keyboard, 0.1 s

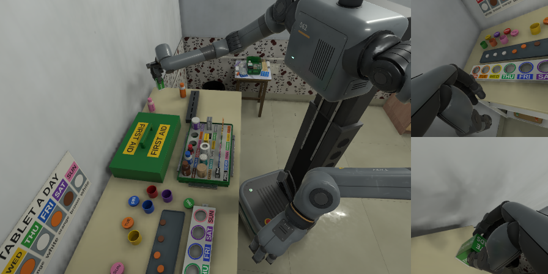R -285 707 1123, -1 100 1, -56 -1 83, 25, tips 17 23 123, 25 65 125, 6 65 124, -13 41 58. L 143 638 204, 0 100 0, 80 0 60, 29, tips 17 -24 124, 26 -70 125, 6 -69 125, -13 -40 66. Base. Camera 833, -2 73 69, 100 2 0

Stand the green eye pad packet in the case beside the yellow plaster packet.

R> d14 r3 s18 q3 x14 L> x1
